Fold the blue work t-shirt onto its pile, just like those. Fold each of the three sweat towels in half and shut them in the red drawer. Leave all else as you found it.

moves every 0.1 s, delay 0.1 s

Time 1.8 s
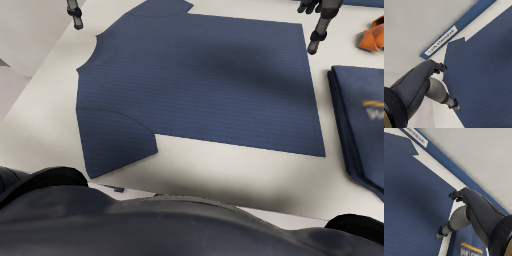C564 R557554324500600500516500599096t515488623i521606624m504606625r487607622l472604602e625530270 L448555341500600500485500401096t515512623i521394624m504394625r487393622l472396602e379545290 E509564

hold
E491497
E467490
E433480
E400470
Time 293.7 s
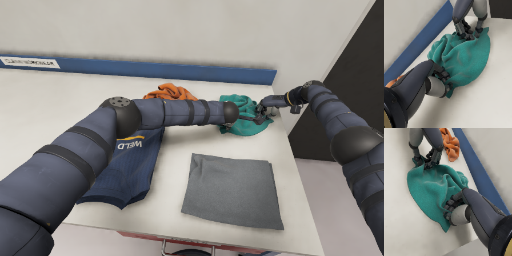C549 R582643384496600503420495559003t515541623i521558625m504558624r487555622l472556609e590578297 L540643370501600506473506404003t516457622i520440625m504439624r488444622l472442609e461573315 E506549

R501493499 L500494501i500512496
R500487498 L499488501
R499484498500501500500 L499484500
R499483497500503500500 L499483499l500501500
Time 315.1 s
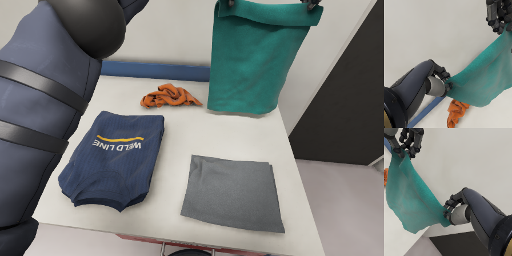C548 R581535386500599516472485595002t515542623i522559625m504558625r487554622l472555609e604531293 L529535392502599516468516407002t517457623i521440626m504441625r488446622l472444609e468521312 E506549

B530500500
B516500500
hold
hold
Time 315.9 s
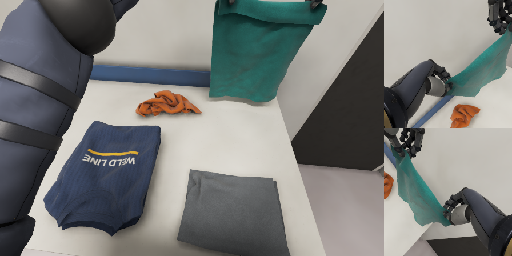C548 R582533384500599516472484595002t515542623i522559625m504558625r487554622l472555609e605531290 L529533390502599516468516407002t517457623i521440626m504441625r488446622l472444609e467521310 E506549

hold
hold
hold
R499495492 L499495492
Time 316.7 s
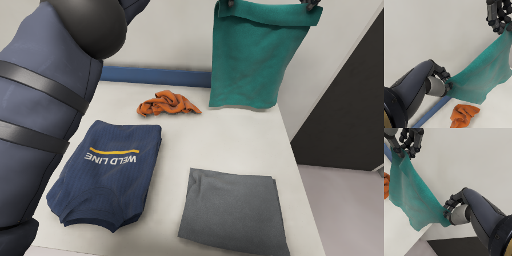C549 R582536387500599516472485595002t515542623i522559625m504558625r487554622l472555609e603532290 L529536393502599516468516407002t517457623i521440626m504441625r488446622l472444609e469522308 E506549

R502502513506500499500 L503503513506500499500
R501503509507500499500 L502504510507500499500
R501507506507500499500t502517493 L501507506506501499500
R501512502503500500500 L500511502
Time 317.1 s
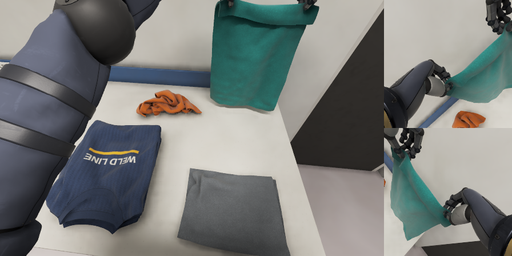C549 R583538392501597524472477593001t515543622i522559625m504558625r487554622l472555609e604535290 L530538399504597524468524409002t517457622i521440626m504441625r488446622l472444609e467525310 E506549

R499514497499500500500i498487495 L499514497500500500500
R499514492498500500500 L499514492498500500500
R499512488498500500500 L498512488497500500500
R499509486497500501500 L498509486497500501500
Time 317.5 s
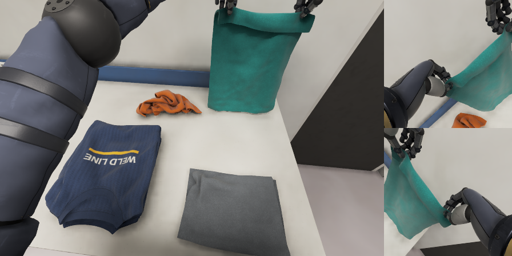C549 R582543391501597524472477593001t515543623i521559625m504558625r487554622l472555609e607538288 L530543397504597524467524409002t517457622i521440626m504441625r488446622l472444609e463527311 E506549

R498507486497500501500 L498507486497500501500
R498504485498500501500 L498505485
R498503484498500500500 L498504484498500500500
R498503482497500500500 L497503483497500500500e487495500
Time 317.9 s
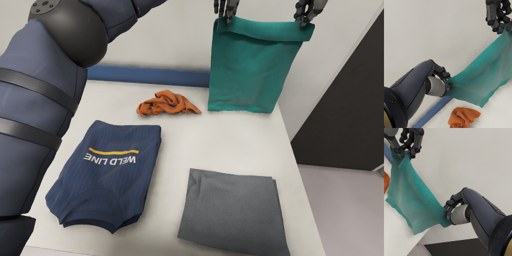C549 R582547384500598521472480594001t515543623i520559625m504558625r487554622l472555609e612541284 L529547390503598521467521408002t517457622i521440626m504441625r488446622l472444609e455527313 E506549

R498503482497500500500 L498502482497500500500
R498503482497500500500e510499490 L497502482497500500500
R498503483497500501500 L498504482497500500500
R498504484 L498505484
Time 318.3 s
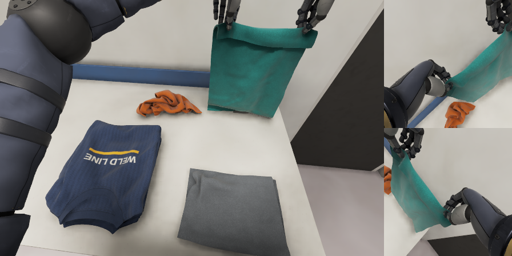C549 R581549376501599517472484595001t515543623i520559625m504558625r487554622l472555609e617541280 L528549382503599517467517407002t517457623i521440626m504441625r488446622l472444609e449526313 E506549

R498506485498500500500r500499500 L498506485498500501500
R499507486498500500500 L498507486497500501500
R498508486498500500500 L498508486
R499510486498500500500 L498510487498500500500
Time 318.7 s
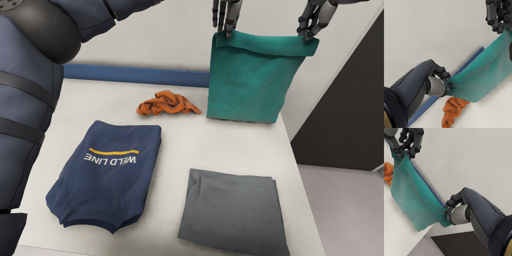C549 R580552370500599514472486595002t515543623i520559625m504558625r487553622l472555609e621543276 L527552376502599514467514407002t517457623i521440626m504441625r488446622l472444609e446527313 E506549

R498510487498500501500 L498511487498500500500
R499510488498500501500 L499511488498500500500
R499510489498499500500 L499510489
R499508492 L499507492499500500500
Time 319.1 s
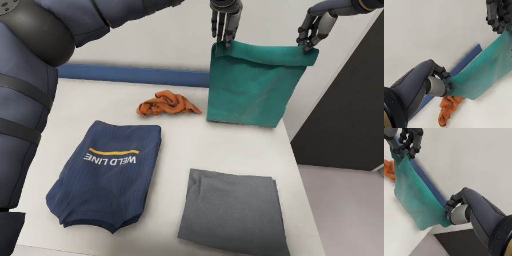C549 R579556364499599512472489595002t515543623i520559625m504558625r487553622l472555609e624545273 L527556370502599511467512406002t517457623i521440626m504441625r488446622l472444609e443529314 E506549

R499505495499500500500 L499505495499500500500
hold
R500501499
hold
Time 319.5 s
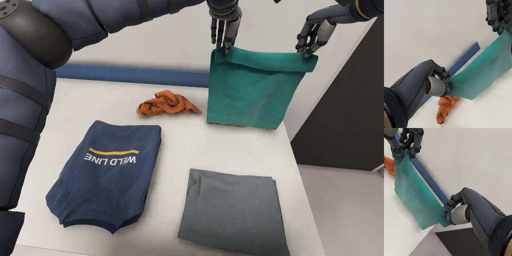C549 R579558362500599510472490595002t515543623i520559625m504558625r487553622l472555609e624546272 L526558368502599511467511406002t517457623i521440626m504441625r488446622l472444609e442529314 E506549

hold
hold
R500502498 L499502497
R499505495 L499505495499500500500
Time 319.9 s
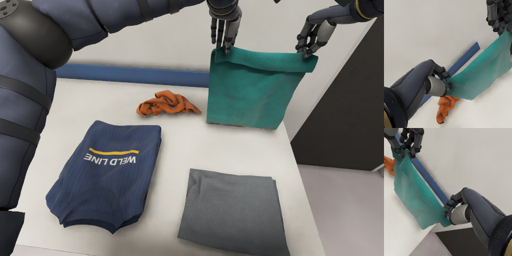C549 R579558362499599510472490595002t515543623i520559625m504558625r487553622l472555609e624546272 L526558368502599511467511406002t517457623i521440626m504441625r488446622l472444609e442529314 E506549

R499508492499500500500 L498509492
R499511489 L498511489499500500500
R498513487499500500500 L498513486e494501500
R498514486499500501500 L498514485498500501500
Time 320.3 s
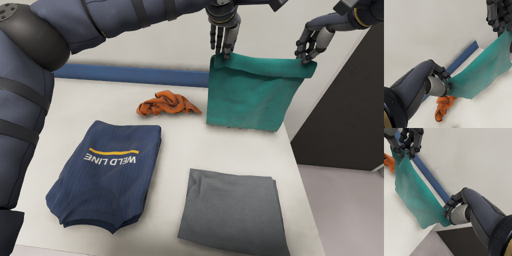C549 R578563358500600509472491596002t515543623i520559625m504558625r487553622l472555609e627548269 L526563364502600509467510406002t517457623i521440626m504441625r488446622l472444609e439531314 E506549

R499515485 L498515485
R499515485498500500500e508503487 L499516486498501500500
R498515486 L498515486
R498514486 L497514485499500500500
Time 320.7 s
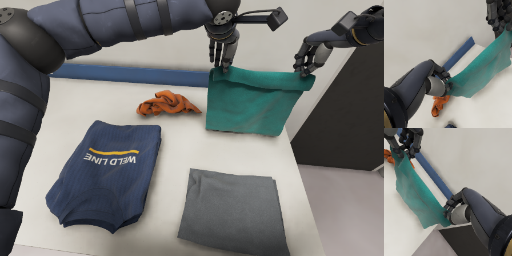C549 R578569352499600507472493596002t515542623i520559625m504558625r487553622l472555609e630550264 L525569358502600507467507406002t517457623i521440626m504441625r488446622l472444609e436533315 E506549

R498515485499500501500 L498515485
R498515485498500501500 L499515485498500500500
R499515485 L499515486498500501500
R498515485499500500500 L498515486
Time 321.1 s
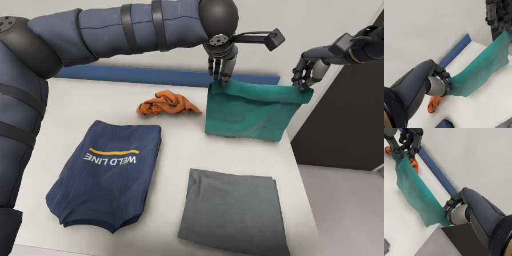C549 R577576345498600506472494596002t515542623i520559625m504558625r487553622l472555609e633553259 L524576351502600505467506406002t517457623i521440626m504441625r488446622l472444609e435535315 E506549

R498514485499500500500 L497515485499500500500
R498514485 L497514485e496503500
R499514486 L498514485e497503500
R499515486 L499514485e497503500
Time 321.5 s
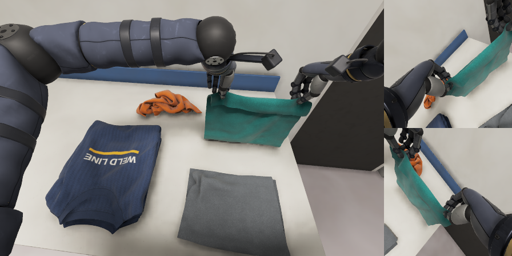C549 R576582339498600505472495596002t515542623i520559625m504558625r487553622l472555609e635555253 L524582345502600504467505406002t517457623i521440626m504441625r488446622l472444609e433537315 E506549

R499515485 L499515485
R498515485 L498515485
R498515485 L497515485
R498514485 L498515485
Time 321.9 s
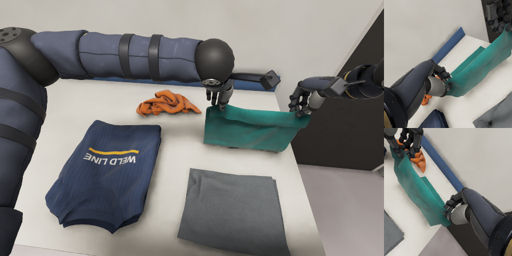C549 R575589332498600505472495596002t515542623i520559625m504558625r487553622l472555609e637556247 L523589338502600504467505406002t517457623i521440626m504441625r488446622l472444609e432540315 E506549

R498514485 L498515485
R499514485 L498515485
R499514486 L498513486
R498512487 L498512488
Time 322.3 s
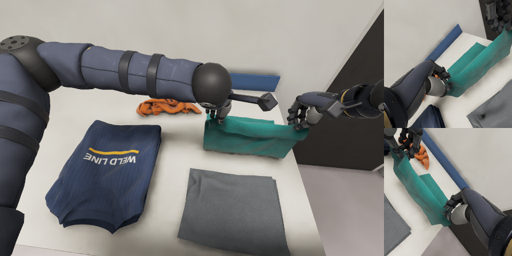C549 R575594327498600505472495596002t515542623i520559625m504558625r487553622l472555609e638557243 L522594333502600504467505406002t517457623i521440626m504441625r488446622l472444609e432542316 E506549

R499510490 L499509491
R499506494 L499506493
R500503497 L500503497
hold
